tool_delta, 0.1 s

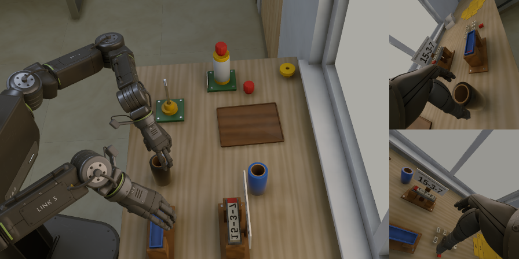R -164 934 501, 0 100 0, 98 0 -22, 81, tips 13 -10 103, 18 89 104, 3 90 105, -11 90 102, -24 88 86. L -188 1120 785, 0 100 0, -64 0 77, 75, tips 13 4 105, 20 -83 106, 5 -84 105, -8 -33 55, -18 -33 50. Base. Camera 1239, -6 78 62, 100 7 0

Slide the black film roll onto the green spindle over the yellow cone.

R500500500500500500500 L499498524500500500492t500495500i500503500m500505500r500500500l501500500 B500500500
